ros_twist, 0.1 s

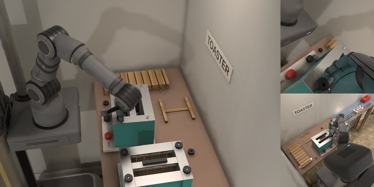R 333 -182 170, 0 0 -100, -5 100 0, 21, tips 12 22 105, 17 57 105, 4 55 105. Base. Camera 256 -1022 1009, 13 75 -65, 99 -17 0

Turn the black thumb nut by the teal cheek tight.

twist: {linear: {x: 0.000, y: 0.000, z: 0.000}, angular: {x: 0.00, y: 0.00, z: -0.83}}
gripper: {position: 0.006}
thumb: {thumb_x: 0.009, thumb_y: 0.070, thumb_z: -0.019}
index: {index_x: 0.000, index_y: -0.047, index_z: -0.008}
middle: {middle_x: 0.000, middle_y: 0.000, middle_z: 0.000}
cmd_vel: {linear: {x: 0.000, y: 0.000}, angular: {z: 0.00}}
